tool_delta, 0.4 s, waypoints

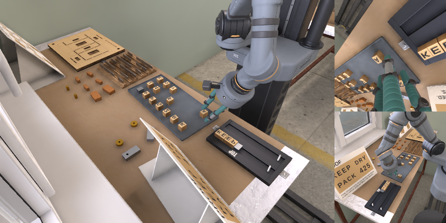R 136 605 630, -32 88 35, 58 47 -66, 42. Base. Camera 1474, -2 69 73, 100 3 0

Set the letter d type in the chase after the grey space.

R514414546500502502500 B500500500
